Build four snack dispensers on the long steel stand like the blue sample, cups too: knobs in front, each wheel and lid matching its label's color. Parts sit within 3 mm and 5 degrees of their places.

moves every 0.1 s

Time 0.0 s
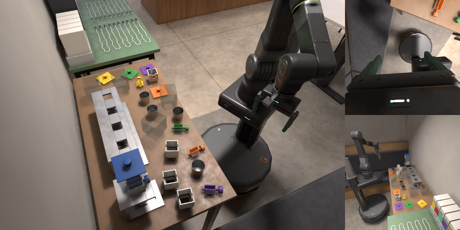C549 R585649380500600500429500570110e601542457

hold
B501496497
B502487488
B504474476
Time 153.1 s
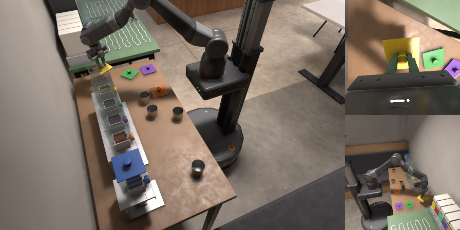C549 R391695527501600501561498579024e467587510

R508450480500484500500
R509451477500484500500
R510453474500484500500
R511454471500484500500
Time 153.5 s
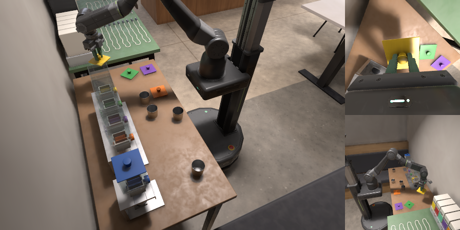C549 R394677519501600501543499590024e477575505

R511456469500484499500
R512458468500484499500
R512460466500484500500
R513461464500484500500
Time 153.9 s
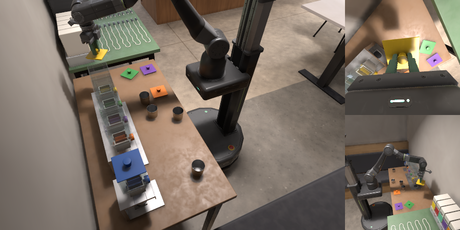C549 R399656503500600502517498599024e486567499

R514463462500484500500
R515465460500484500500
R515467459499484500500
R515470457499484500500
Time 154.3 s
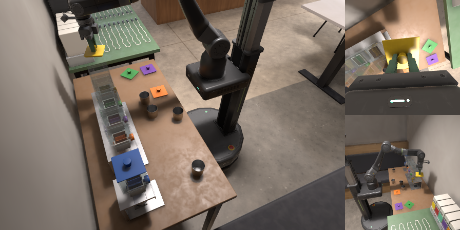C549 R405641486500600502492498600024e495561493

R516474456500484500500
R517479453500484500500
R517486453499486500500
R516500458499489500500
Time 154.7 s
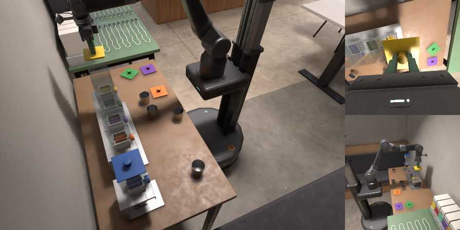C549 R410632468499600502472498596024e501559486

R513513466500493500500
R508518480
R503517493500499500500
R501510500
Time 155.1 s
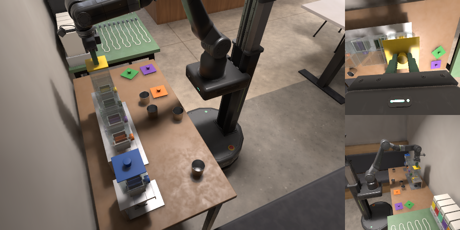C549 R415638456499600502464498593024e501560482

hold
hold
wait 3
R501500501
R501500502
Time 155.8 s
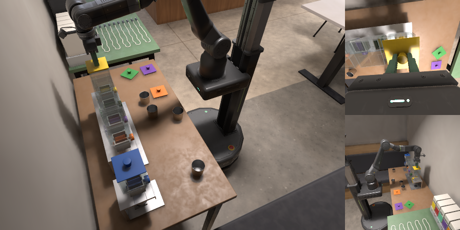C549 R415639456499600502463498593024e501560482

hold
hold
hold
R501502499
R501505497
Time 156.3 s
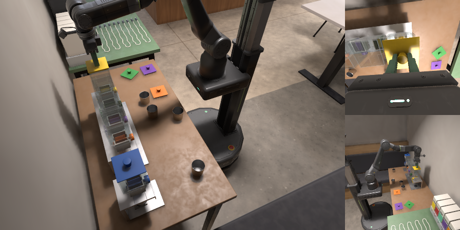C549 R415640456499600502463498593024e501560482

R502506498
R502505500
R501506500
R501507500
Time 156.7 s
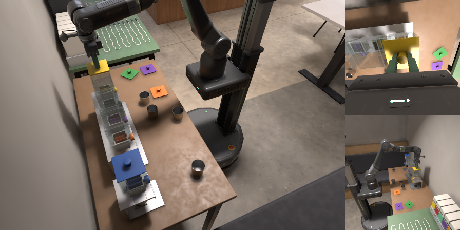C549 R415643455499600502463498593024e501561481

R501506500
R501504501
R501502501
hold
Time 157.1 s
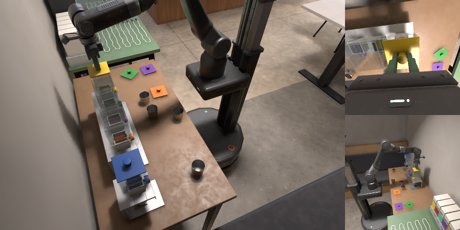C549 R415645455499600501463498593024e500561481

hold
R501500500500500500520
hold
hold
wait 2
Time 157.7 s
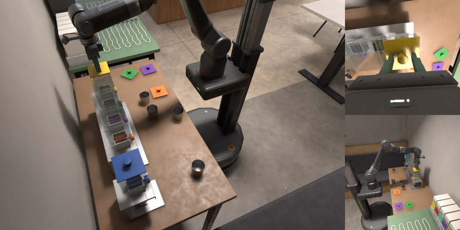C549 R415646455500600501463499593044e500561481

hold
R501494502
R500486503501501501500
R502478507
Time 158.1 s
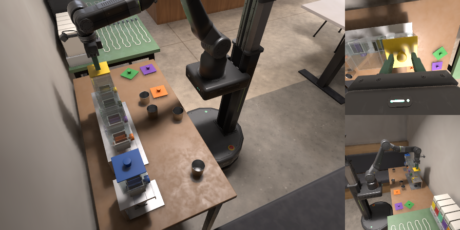C549 R415642456499600502464498593044e501561482

R507474511
R512480521500498500508
R516494534500495500500
R518508542500493500500
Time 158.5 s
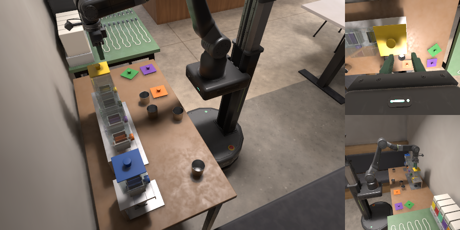C549 R420636467499600502460498591046e507556487

R518517545500492499500
R516523545500490499500
R513526544500490500500
R512527543500490500500
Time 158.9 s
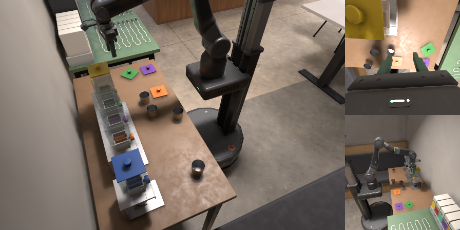C549 R426647486499600501447498585052e511552495

R511529543500490500500
R509531542501490500500
R506532541501490500500
R505533540500490500500
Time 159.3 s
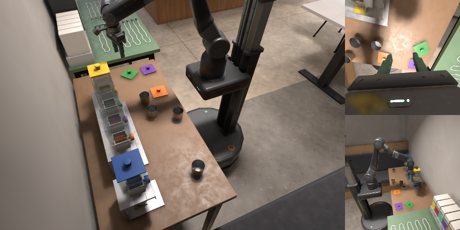C549 R429661505499600501434499575052e509552501

R504534539500490500500
R503535538500490500500
R501536538500490501500
R500537537501490501500
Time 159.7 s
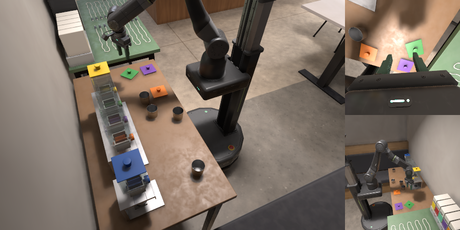C549 R430677521499600500424499564052e500557507

R498538535501490500500
R497539533500490500500
R496541532500491500500
R496541528501492500500
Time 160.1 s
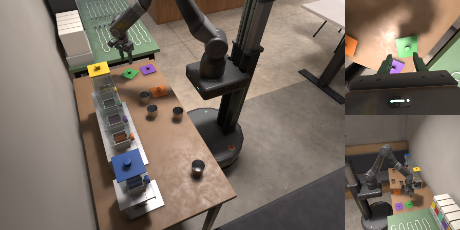C549 R428695536500600500415500553052e488565514

R496540523501494501500
R497534516500496501500
R499525509
R500514503
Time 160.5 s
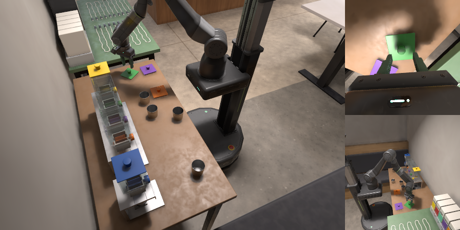C549 R427709542499600500412499548052e478575519

R501505500
hold
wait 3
R501499499
R501499498
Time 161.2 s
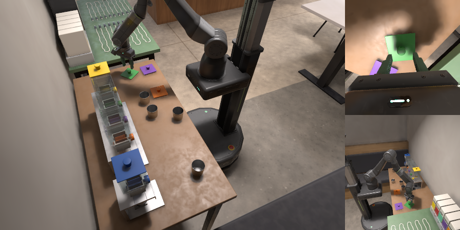C549 R427709542499600500412499548052e477576519

hold
hold
hold
R501504498
R501510497
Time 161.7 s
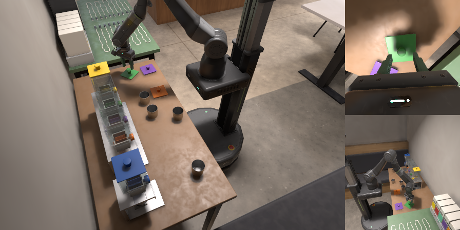C549 R426711541499600500412499548052e476576519

R502517497
R502519498
R501517499
R501512500
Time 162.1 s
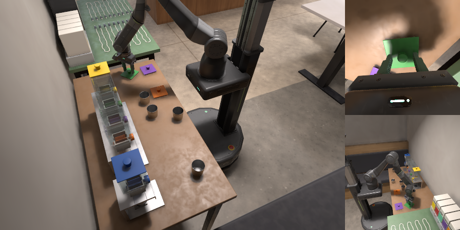C549 R427718541499600500412499548052e472581519

R501506500
hold
hold
R501499499500500500461
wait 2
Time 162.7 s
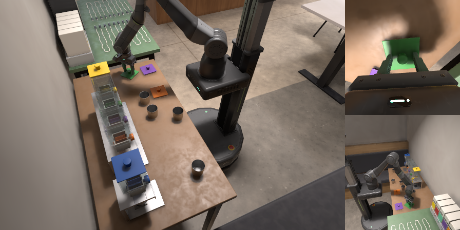C549 R427720541499600500412499548052e471582519

hold
hold
hold
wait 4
R501490501
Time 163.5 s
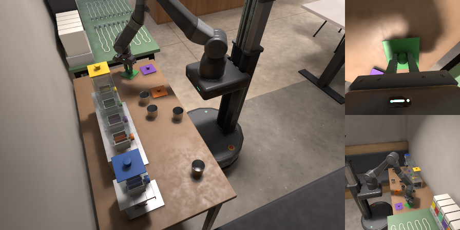C549 R427720541499600500412499548024e471582519

R502479501501501501500
R506467496501500501500
R512460488500498500500
R516456482500496500500
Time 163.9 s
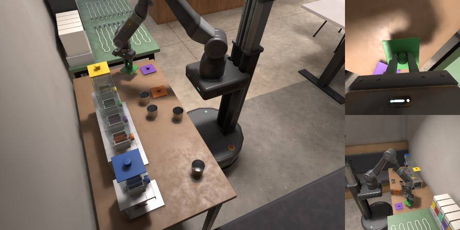C549 R428709540498600501412498548024e479573517

R518455478500494500500
R518456474500492500500
R517457471500491499500
R515458469500490499500
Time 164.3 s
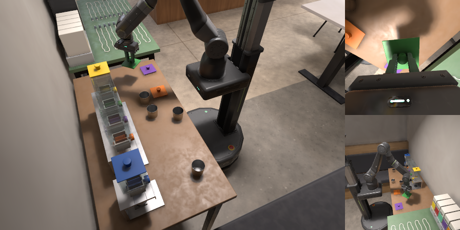C549 R436688528498600501407498538024e496559511

R514459467499490500500
R512460466499490500500
R511460465500490499500
R508461463500490499500
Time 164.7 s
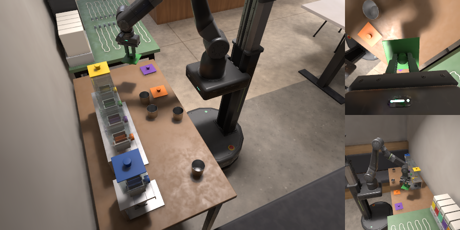C549 R441673515498600501403498525024e511551505

R506462462499490500500
R505463461499490500500
R503464460500490500500
R501465459500490500500
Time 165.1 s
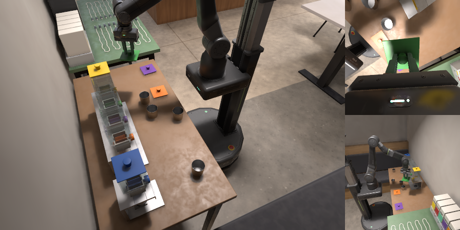C549 R443654496498600500400498508024e522547501

R499466459500490499500
R497468458499490499500
R495469457499491500500
R493470456500491500500
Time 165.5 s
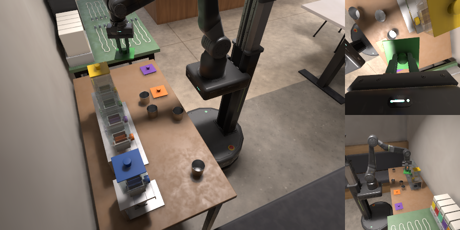C549 R441640478499600500400499494024e526546497

R491472456500490500500
R489475455499490500500
R488477454499490500500
R485482453500490500500
